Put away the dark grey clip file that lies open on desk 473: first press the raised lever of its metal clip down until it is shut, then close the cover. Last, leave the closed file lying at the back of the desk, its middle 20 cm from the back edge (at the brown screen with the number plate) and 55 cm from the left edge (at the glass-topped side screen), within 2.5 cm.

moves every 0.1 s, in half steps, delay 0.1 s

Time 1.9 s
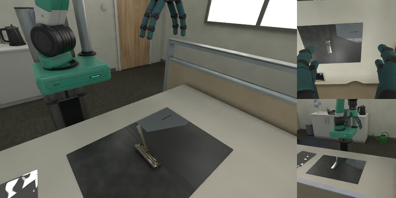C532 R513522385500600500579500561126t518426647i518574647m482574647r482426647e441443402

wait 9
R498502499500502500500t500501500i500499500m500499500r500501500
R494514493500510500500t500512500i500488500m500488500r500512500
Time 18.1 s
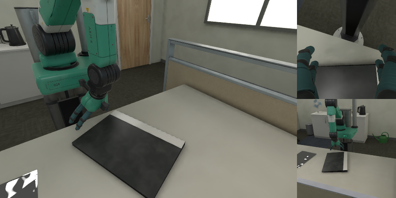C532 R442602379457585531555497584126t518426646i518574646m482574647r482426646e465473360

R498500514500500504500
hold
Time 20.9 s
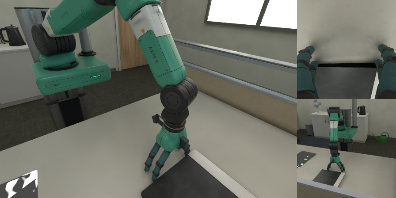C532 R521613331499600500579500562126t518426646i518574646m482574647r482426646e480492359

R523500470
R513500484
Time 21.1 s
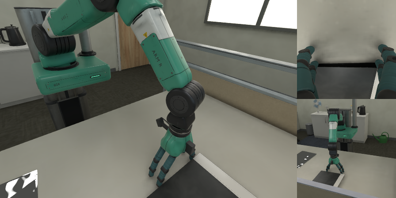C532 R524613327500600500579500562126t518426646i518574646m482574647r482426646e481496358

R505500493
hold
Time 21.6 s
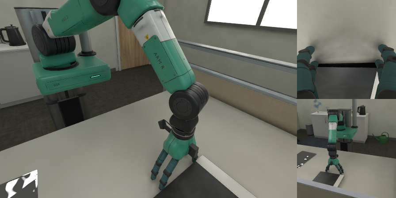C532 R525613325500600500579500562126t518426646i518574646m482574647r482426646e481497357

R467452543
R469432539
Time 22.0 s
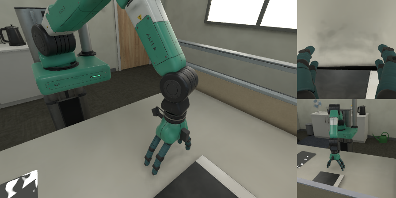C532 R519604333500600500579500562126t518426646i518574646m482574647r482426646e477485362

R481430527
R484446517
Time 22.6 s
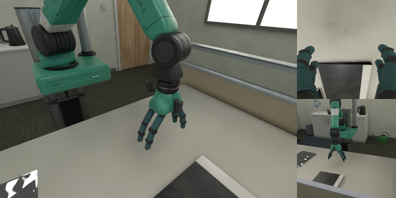C532 R514588339500600500579500562126t518426646i518574646m482574647r482426646e470471369

hold
hold
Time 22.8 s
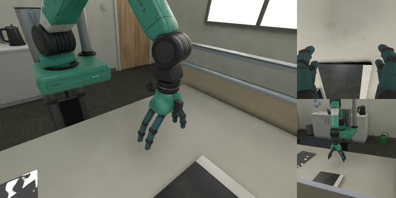C532 R514588339500600500579500562126t518426646i518574646m482574647r482426646e470471369

hold
hold
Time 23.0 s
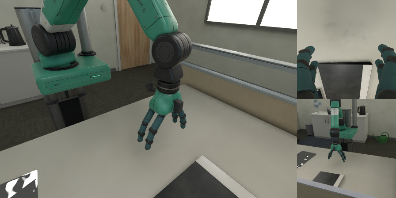C532 R514588339500600500579500562126t518426646i518574646m482574647r482426646e470471369

hold
hold
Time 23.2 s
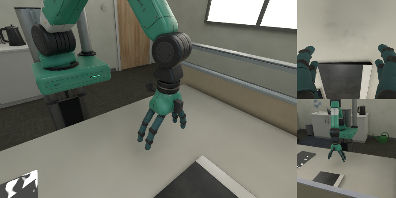C532 R514588339500600500579500562126t518426646i518574646m482574647r482426646e470471369

hold
hold
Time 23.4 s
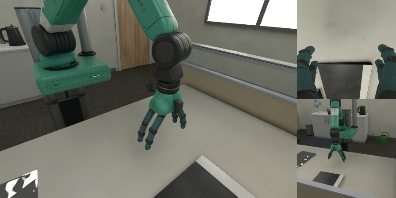C532 R514588339500600500579500562126t518426646i518574646m482574647r482426646e470471369

done
